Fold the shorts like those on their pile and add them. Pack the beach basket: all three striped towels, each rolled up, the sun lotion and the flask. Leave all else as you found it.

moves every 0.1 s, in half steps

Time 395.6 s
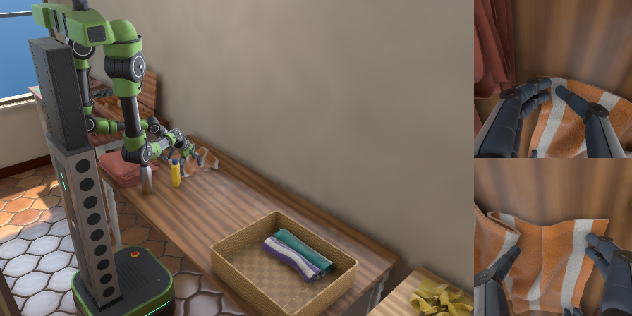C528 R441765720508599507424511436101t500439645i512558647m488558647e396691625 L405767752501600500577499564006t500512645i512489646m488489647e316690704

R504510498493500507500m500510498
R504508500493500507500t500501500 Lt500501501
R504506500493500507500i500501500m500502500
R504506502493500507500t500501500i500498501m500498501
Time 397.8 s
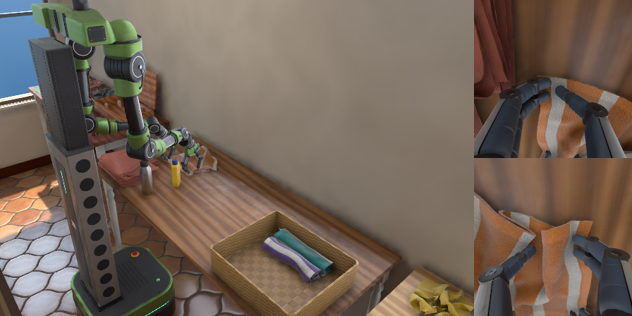C528 R444767722500600500423500436056t500465645i512538647m488539646e400690633 L405767752501600500577499564006t500512646i512489647m488489647e316690704

Rt500469500i500528500m500527500
Rt500474499i500525499m500524499 Lt500501500
R498504496t500477496i500522496m500521497
Rt500485496i500515496m500515497
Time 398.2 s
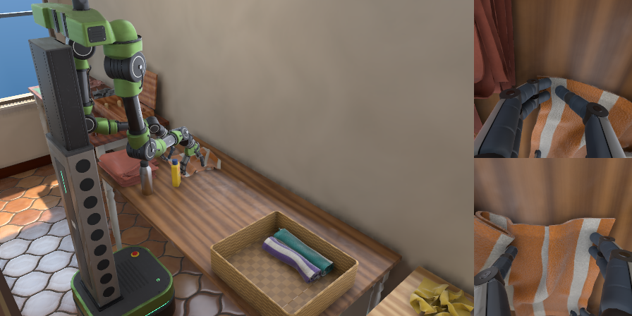C528 R445767722500600500423500436119t500431646i512568647m488567647e400690633 L405767753501600500577500564006t500512645i512489647m488489647e316690704

Rt500490497i500510497m500510497
R498498498t500498500i500502500m500502500
Rt500510504i500491503m500492503
Rt500519506i500483505m500484505 Lm500496501
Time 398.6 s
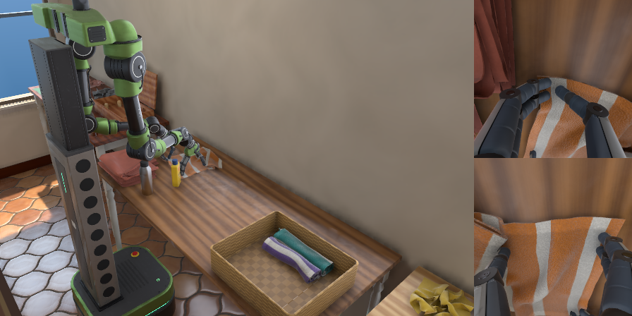C528 R445767722500600500423500436126t500425645i512574645m488574646e400690633 L405767753501600500577500564006t500512645i512489647m488489647e316690704

Rt500527506i500478505m500479505 Lt500501501
Rt500524504i500481504m500481504
R496502498t500514501i500489501m500489501
Rt500502499i500498500m500497500
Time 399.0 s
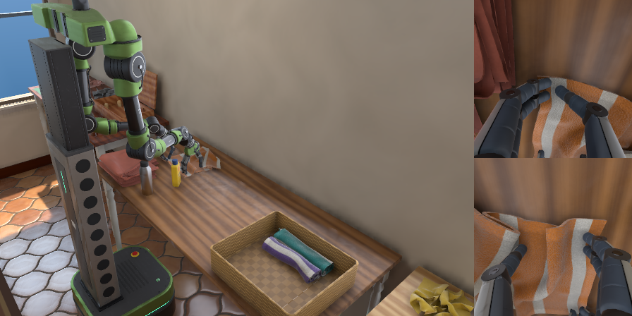C528 R445766722501600500423500436090t500448650i512555650m488557650e400690633 L405767752501600500577499564006t500512646i512489647m488489647e316690704

Rt500495498i500503499m500502499 Lm500497501
R498504498t500493498i500505498m500503498
Rt500493498i500505498m500504498
R498502496t500494498i500504498m500504498
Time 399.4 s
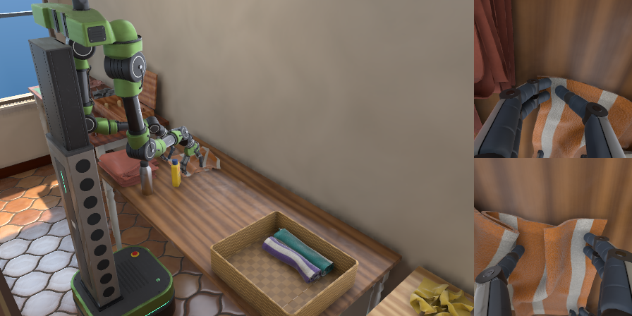C528 R444766722500600500423500436096t500444648i512557648m488557649e400690633 L405767753501600500577499564006t500512646i512489647m488489646e316690704

hold
R498500498t500497499i500502499
Lt500501500
hold
Rt500499499m500501499
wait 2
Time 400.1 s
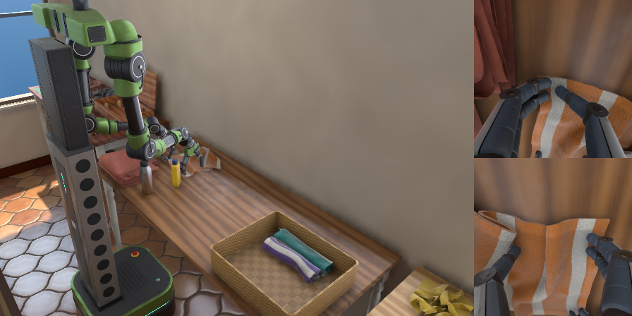C528 R444767722500600500423500436103t500439646i512560647m488560647e399691633 L405767753501600500577500564006t500512645i512489647m488489646e316690704

L496502498t500511500i500488500m500488501
R500496498 L496498498t500519500i500480500m500479501
R498494498 L498492498t500521500i500478500m500478500
R498490498m500499500 L500486498t500516500i500482500m500482500
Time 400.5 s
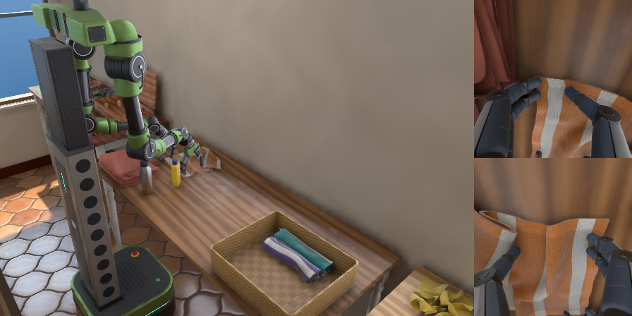C528 R444766722500600500423500436104t500439646i512560647m488560647e399691633 L405766752500600500577500564042t500530645i512471646m488471647e315690704

R498484498 L504480498t500510499i500491499m500489499
R498476498t500496500i500504500m500503500 L506476499t500495499i500505499m500505499
R498478498t500491500i500509500m500509500 Lt500481497i500516498m500517498
L502488498t500499501i500502501m500502501
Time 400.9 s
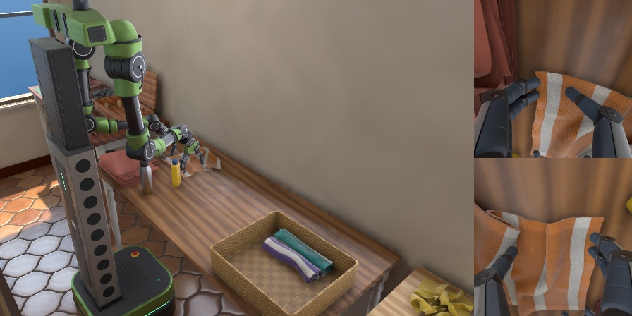C528 R444763722500600500423500436116t500433646i512566647m488566647e399691632 L405763752500600500577500564032t500524644i512475645m488475646e315690704

Lt500501501i500499501m500499501
Lt500503502i500499501m500499501
hold
hold
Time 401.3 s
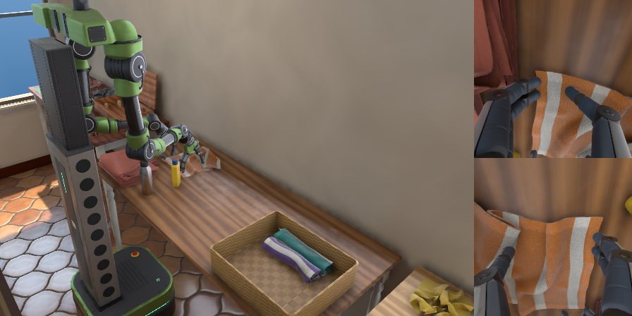C528 R444763722500600500423500436122t500430645i512569647m488569646e399691632 L406763752500600500577500564036t500527646i512474646m488474647e315690704

R498498498t500508500i500492500m500491500
R496494496t500512500i500489500m500487500 L500498498
R495490493t500511500i500489500m500488500 L502496498
R493488493t500511500i500490500m500488500 L504494498
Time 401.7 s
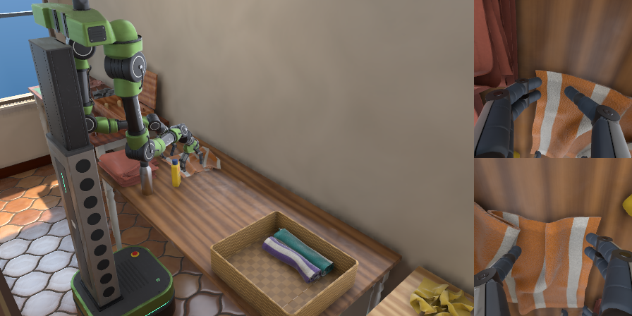C528 R444762721500600500423500436098t500442646i512557647m488556647e399691631 L406763752500600500577500564035t500527646i512474646m488474647e315690704

R493488493t500511500i500489500m500488500 L504494498
R491488491t500511500i500489500m500488500 L504494498
R491490491t500511500i500489500m500488500 L504496500
R491492491t500511500i500489500m500488500 L504496500
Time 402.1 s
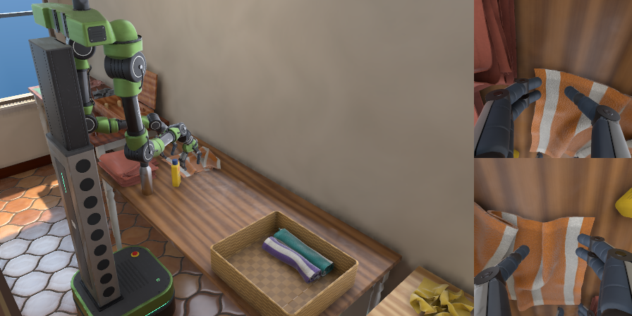C528 R442760720500600500423500436070t500455646i512544647m488541647e398691629 L407762752500600500577500564035t500527646i512474646m488474647e316690705

R491494491t500512500i500489500m500488500
R491496491t500512500i500488500m500488500 L502498498
R491498491t500512500i500488500m500489500 L504498498
R489500489t500506500i500494500m500495500
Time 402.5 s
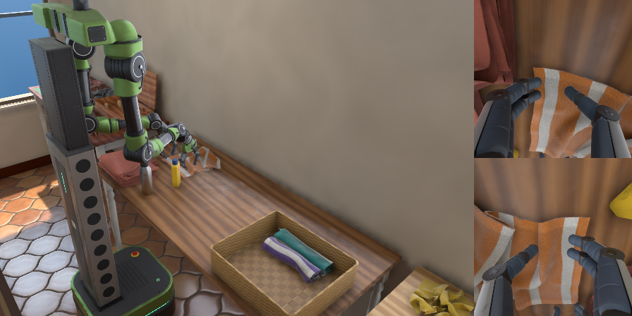C528 R441760719500600500423500436042t500470646i512531647m488528647e397691628 L407762752500600500577500564035t500527646i512474646m488474647e316690705

R489500489t500505500i500494500m500496500 L504500498
R489500489t500504499i500497499
R489500489t500509497i500493498m500493498 L502500500
R487500489t500501500i500498500m500499500 L502500500
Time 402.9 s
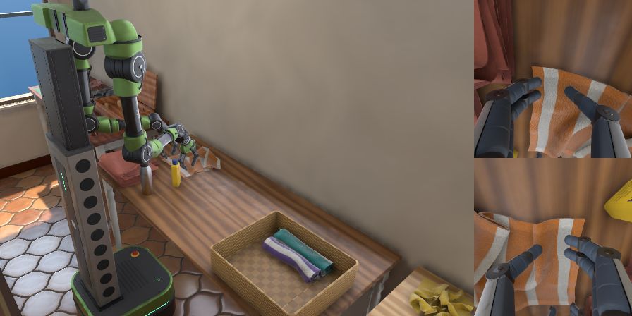C528 R440760717500600500423500436033t500475645i512526646m488525646e397691626 L408762752500600500577500564035t500527646i512474646m488474647e317691705

R487500489 L502500500
R487502489 L502500498
R489502489
R489504491m500501500 L500502498
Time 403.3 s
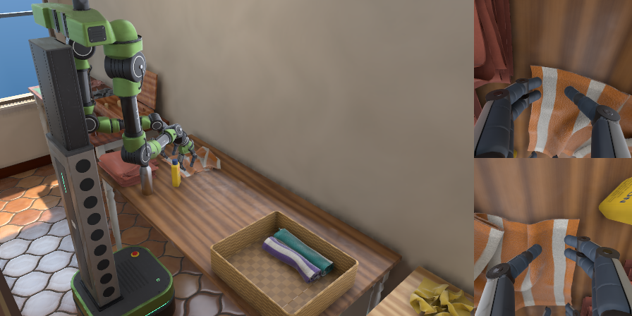C528 R438760716500600500423500436034t500474646i512526647m488525647e396691624 L408762753500600500577500564035t500527646i512474646m488474647e317691705

R491504491
R491504491 L500502498
R491506491 L500502498
R489506491
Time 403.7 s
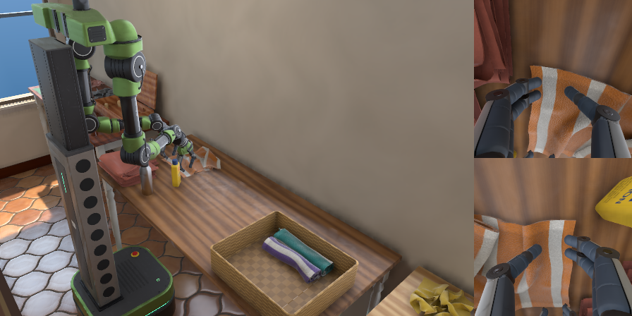C528 R436761714500600500423500436035t500474646i512526647m488525647e395691623 L409762752500600500577500564035t500527646i512474646m488474647e318691706

R489508491 L498502498
R489508491 L498502498
R491508493 L498502498
R492506495
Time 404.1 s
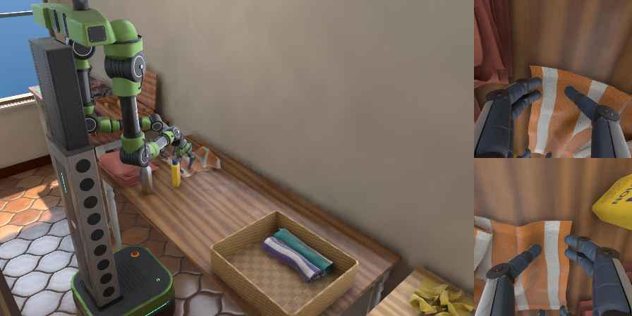C528 R435763713500600500423500436035t500474646i512526647m488525647e395691621 L408763752500600500577500564035t500527646i512474646m488474647e318691706

R496504496
R498502498
hold
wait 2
R502504500502500498500 L496506496
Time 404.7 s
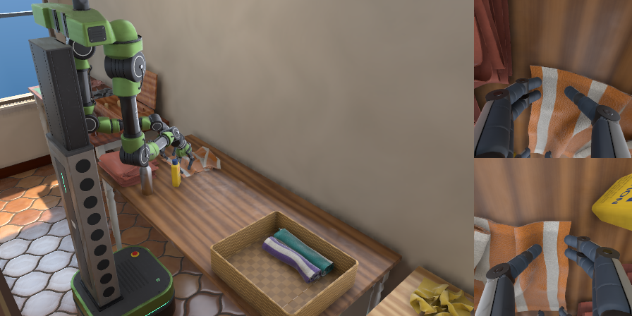C528 R435763713500600500423500436035t500474646i512526647m488525647e395691621 L409763752500600500577500564035t500527646i512474646m488474647e318691706

R504510500 L493510493
R506514501502500498500 L491516493
R504516500502500498500 L493516493
R502516500 L496516496
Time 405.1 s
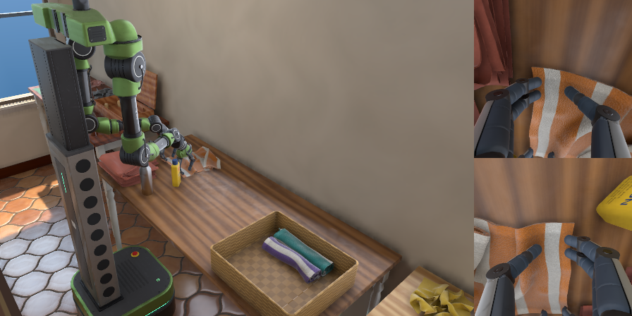C528 R435765713501600501423501436035t500474646i512526647m488525647e395691622 L408765752500600500577500564035t500527646i512474646m488474647e317691705

R500516500 L498516498
hold
hold
L498504498
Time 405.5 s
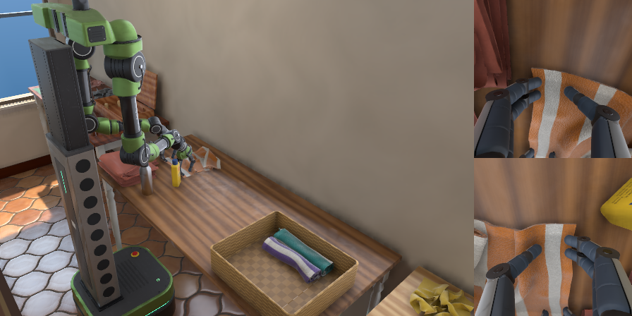C528 R436767714502600501423502436035t500474646i512526647m488525646e395691622 L408767751501600500577500564035t500526646i512474646m488474647e317690705

hold
Lt500501500
Rt500499500
Rt500505500i500494500m500495500 Lt500495500i500504500m500505500
R498504500 L498506498
Rt500505500 Lt500495500i500504500m500505500
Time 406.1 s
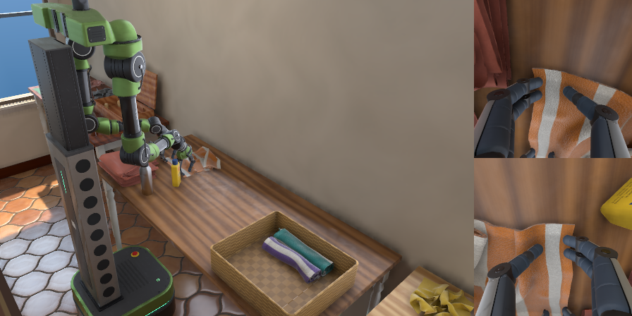C528 R436767714502600501423502436028t500477646i512522647m488523646e395691622 L408767751501600500577499564030t500523646i512477646m488477647e317691706

Rt500505500i500495500m500496500 Lt500495500i500504500m500505500
Rt500505500i500495500m500496500 Lt500495500i500504500m500505500
Rt500505500i500495500m500496500 Lt500495500i500504500m500505500
Rt500505500i500495500m500496500 Lt500495500i500504500m500505500
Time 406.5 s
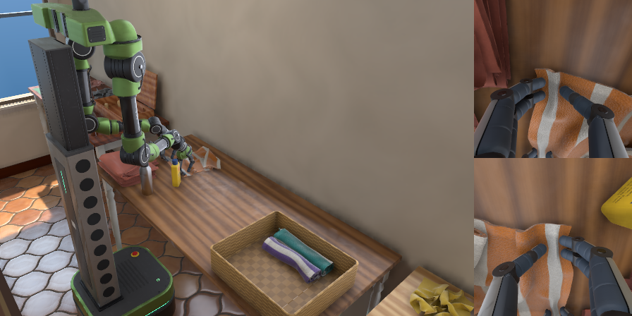C528 R435767714502600501423502436018t500482646i512517647m488518646e395691622 L408767751501600500577499564020t500518645i512481646m488482646e317691706

Rt500505500i500495500m500496500 Lt500495500i500504500m500505500
Rt500505500i500495500m500496501 Lt500495500i500504500m500505500
Rt500505500i500495500m500496501 Lt500495500i500504500m500505500
Rt500506500i500495500m500496500 Lt500495500i500504500m500505500
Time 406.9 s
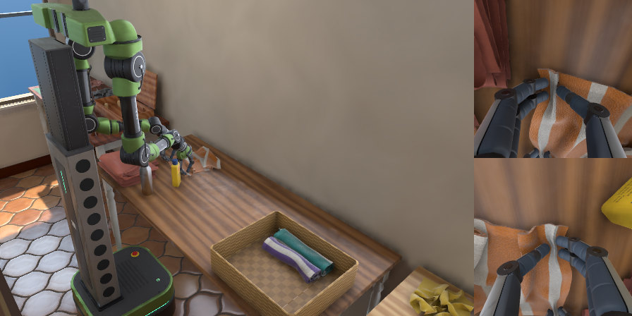C528 R436767714502600501423502436009t500487646i512512647m488514647e395691622 L408767751501600500577499564010t500513645i512485646m488487646e317691706

Rt500506500i500495500m500494500 Lt500495500i500504500m500505500
Rt500506500i500495500m500494500 Lt500495500i500504500m500505500
Rt500507499i500494500m500494500 Lt500499500i500504500m500505500
Rt500502499m500494500 Li500505500m500506499
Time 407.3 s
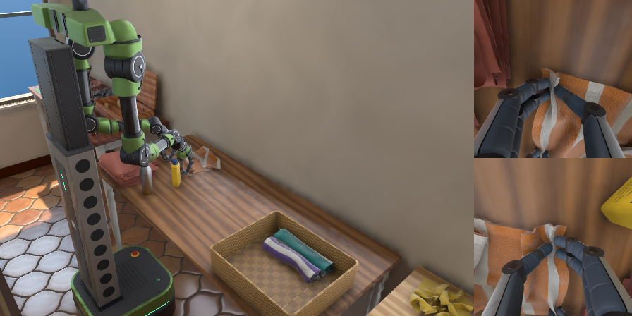C528 R436767714502600501423502436002t500491647i512510647m488511647e395691622 L408767751501600500577499564004t500510646i512488647m488490647e317691706

Ri500498499m500493499 Lt500500499i500505500m500502499
R500506496m500492499 Li500506500
Rm500492499 Li500506500
Rt500508496i500494497m500494497 Lt500499500i500507499
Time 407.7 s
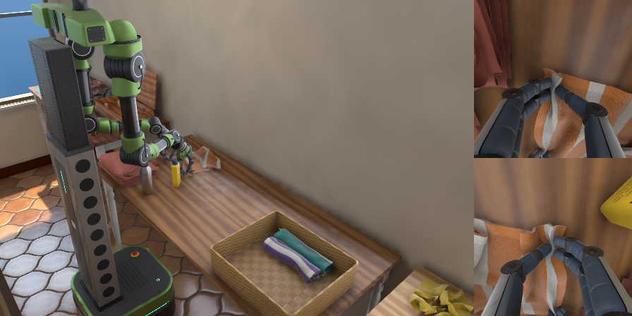C528 R435767714502600502423502436001t500489647i512509647m488506648e395691622 L408767751501600500577499564004t500511645i512491648m488491647e317691705

Rt500518491i500487494m500488493 Lt500492496i500508496m500507497
R500506498t500525486i500480491m500482490 Lt500483492i500514493m500514494
Rt500526485i500479490m500480489 Lt500476487i500519490m500519491
Rm500481490
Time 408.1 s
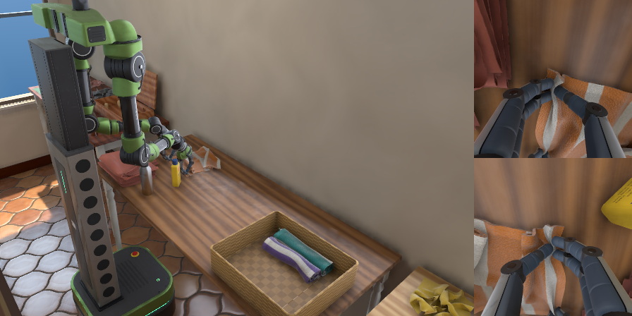C528 R436767714502600501423502436000t500492645i512506646m488505647e395691622 L408767751501600500577499564000t500509644i512493646m488493646e317691706

hold
Ri500481491
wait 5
R500500498 L498502500
R500496498 L498496500
R500490498 L498490500
R502482500 L500484500
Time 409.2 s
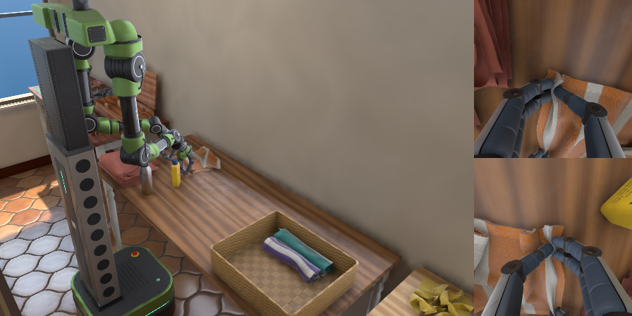C528 R436766714502600501423502436000t500492645i512506646m488505647e395691622 L408766751500600500577500564000t500509644i512493647m488493646e317691705

R502478500t500524486 L500478500
R502476500 L500476500
R502476500 L500474500
R502476502 L500476500
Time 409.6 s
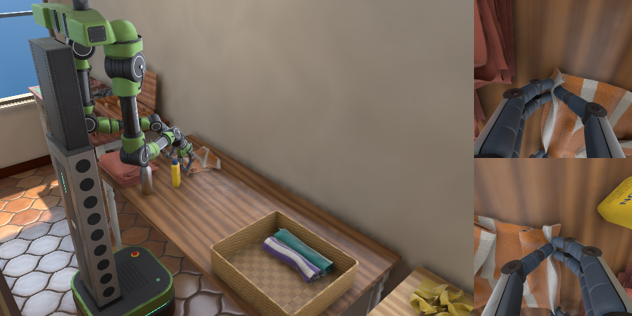C528 R436762714502600501423502436000t500492645i512506646m488505647e395691622 L408762752500600500577500564000t500509644i512493647m488493646e317690705

R502478502 L502478500
R502484502 L500484500
R500490500
hold
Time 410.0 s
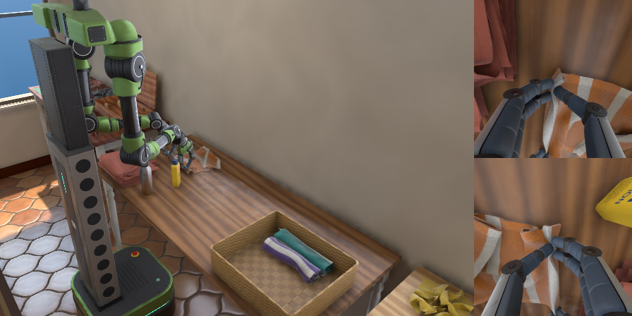C528 R437760715502600501423502436000t500492645i512506646m488505647e395691622 L408760752500600500577500564000t500509644i512493647m488493646e317690705

R498498498
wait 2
R502490500 L500488500
R506478503 L502478502
R510462505 L506462503502498498500
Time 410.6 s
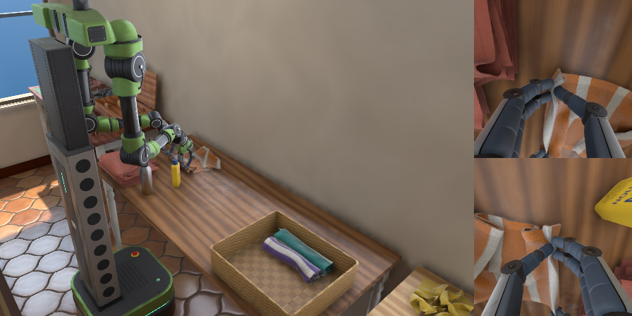C528 R437758715502600501423502436000t500492645i512506646m488505647e395691622 L408758752500600500577500564000t500509644i512493647m488493646e317690705

R513450507500502498500 L508450503
R515442508 L510442503502498498500
R515438508 L510438503502498498500
R515438506502502498500 L510438501
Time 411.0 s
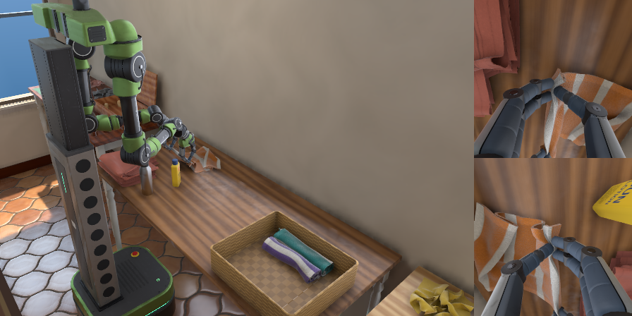C528 R440749716502600501423503436000t500492645i512506646m488505647e396691623 L410749753502600501576498565000t500509644i512493646m488493646e317690705

R514438503 L510438501502498496500
R512436503 L510436499
R510436501500502498500 L508436499502498496500
R510436499500502496500 L510436499
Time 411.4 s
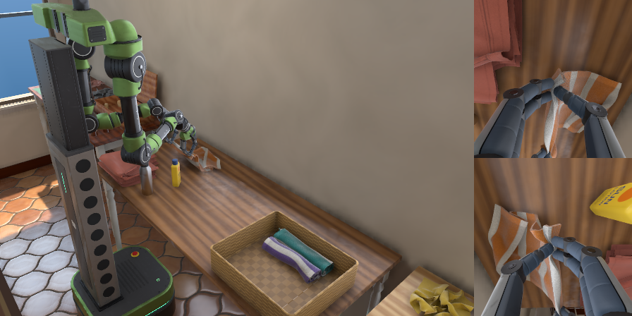C528 R442739717503600502422504437000t500492645i512506646m488505647e396691624 L412739753503600502575496566000t500509644i512493646m488493646e317691706

R512438497502502496500 L510438497502500498500
R513438495 L510438497502500498500
R513436495502500498500 L511436495504498498500
R511436493502502496500 L511436493502498496500
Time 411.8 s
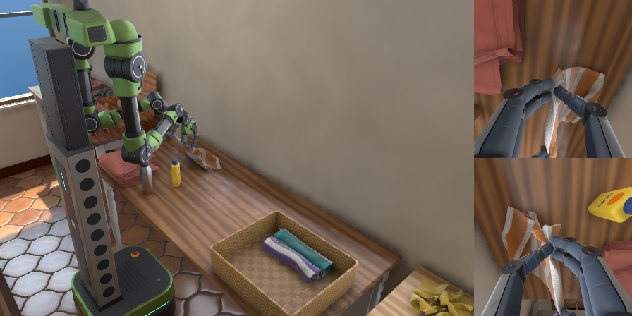C528 R444730717505600504422506438000t500492645i512506646m488505647e396691625 L413730753504600504575494566000t500509644i512493646m488493646e319691707

R511436493 L513436493502498496500
R509436491502502496500 L511436493
R509436491 L509436493502498498500
R507436491502500498500 L507436491502498498500
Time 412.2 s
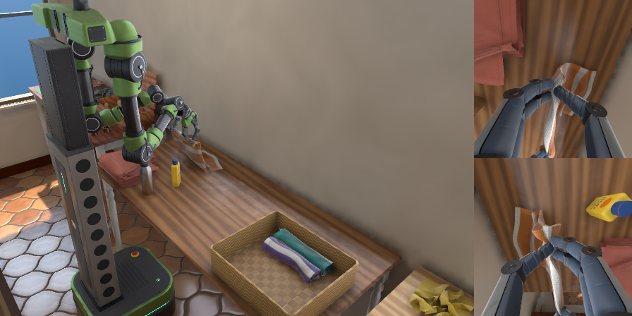C528 R446720716506600505422508439000t500492645i512506646m488505647e397691626 L415720752506600505574492567000t500509644i512493646m488493646e322691708

R505438490502500498500 L505436490
R505436490502502496500 L503436488502500498500
R503436488 L503438488502500498500
R503436488 L503436488502498496500
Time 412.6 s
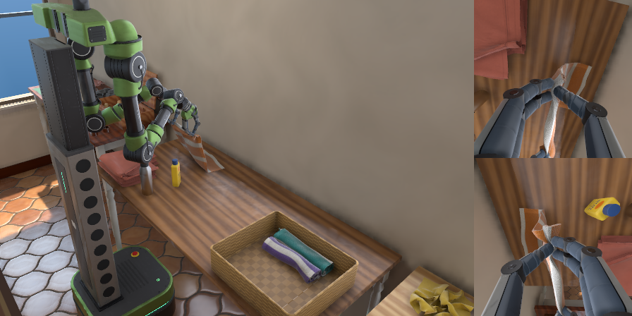C528 R447709714508599506421510439000t500492645i512506646m488505647e397691628 L416710750507600506574491567000t500509644i512493646m488493646e325691709

R501438486500502498500 L501436488
R501438486 L499436486502498498500
R499438486500502496500 L499438486
R499446488 L499446488502500498500
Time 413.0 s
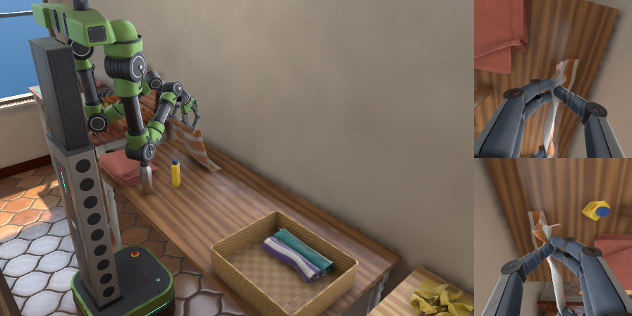C528 R447698712509599507421511440000t500492645i512506646m488505647e399691631 L417698748508599507573489568000t500509644i512493646m488493646e329691710

R497458490 L499458490
R499474494 L499474494
R498486496 L498486496
R498494498502500500500
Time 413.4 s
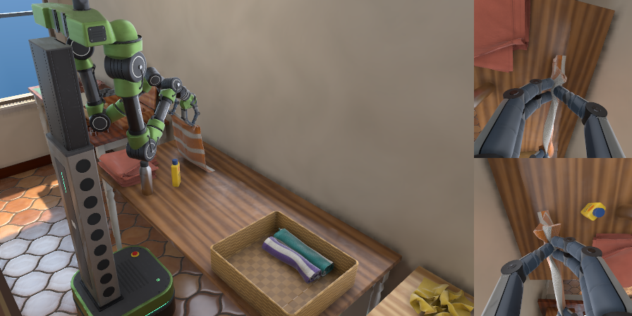C528 R447694711510599507421512440000t500492645i512506646m488505647e400691632 L417694747509599508573488567000t500509644i512493646m488493646e332691711

hold
hold
hold
hold
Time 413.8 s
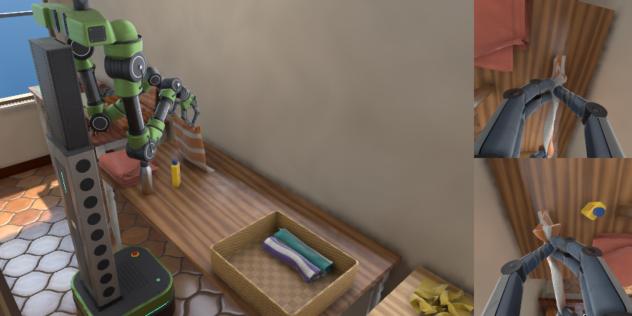C528 R447694711510599507421512440000t500492645i512506646m488505647e399691632 L417694747509599508573488567000t500509644i512493646m488493646e332691711

hold
hold
hold
hold
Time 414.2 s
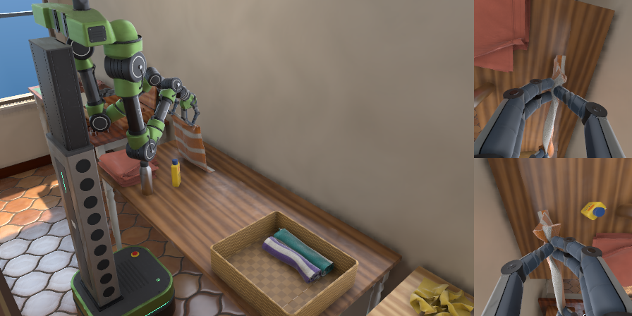C528 R447694711510599507421512440000t500492645i512506646m488505647e399691632 L417694747509599508573488567000t500509644i512493646m488493646e332691711

hold
hold
hold
hold
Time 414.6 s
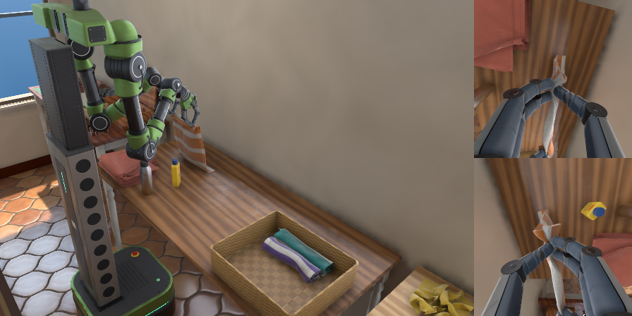C528 R447694711510599507421512440000t500492645i512506646m488505647e399691632 L417694747509599508573488567000t500509644i512493646m488493646e332691711

hold
hold
hold
hold
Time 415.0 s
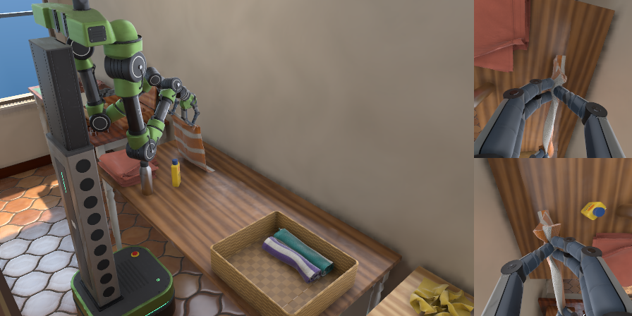C528 R447694711510599507421512440000t500492645i512506646m488505647e399691632 L417694747509599508573488567000t500509644i512493646m488493646e332691711

hold
hold
hold
R498496498 L498496498
R498484498e500486500 L498484498e500486500
